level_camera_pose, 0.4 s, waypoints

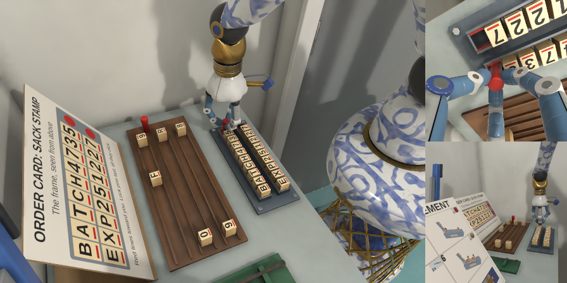R 39 510 545, 2 100 1, -53 2 -85, 13, tips 0 -15 146, 13 7 146, -12 6 146. Base. Camera 568, 1 73 68, 100 -1 0
R510627386502600501447502415013t500500500i500500500m500500500 B500500500

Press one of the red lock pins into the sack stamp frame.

R510630386502600501447502415000t500514493i482489489m518490488
